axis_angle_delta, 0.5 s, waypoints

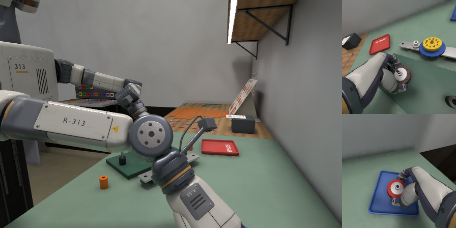R 826 -334 844, 33 26 -91, 61 -79 0, 57, tips 15 10 124, 23 82 125, 6 82 125, -10 40 60, -21 39 55. L 589 35 855, 6 -25 -97, -97 -24 0, 56, tips 15 -10 124, 24 -81 125, 6 -81 125, -10 -40 62, -21 -40 56. Base. Camera 781 -603 1121, -20 96 -20, 98 20 0

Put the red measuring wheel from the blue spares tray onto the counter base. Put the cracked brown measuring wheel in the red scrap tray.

right position: -1.8 3.7 6.0; rotation: -0.01 0.00 1.00 8.0; gripper: 4.3; thumb: 0.1 1.9 -0.2; index: -0.1 -1.0 -0.1; middle: 0.0 -1.0 -0.2; ring: 0.0 0.1 -0.3; little: 0.0 0.1 -0.3
left position: 0.0 0.0 6.0; rotation: -0.50 -0.86 0.11 0.2; gripper: 4.2; thumb: 0.1 -1.8 -0.2; index: -0.1 1.1 -0.1; middle: 0.0 1.0 -0.1; ring: 0.0 -0.1 -0.5; little: 0.0 0.0 -0.4
base: -0.1 0.0 0.0
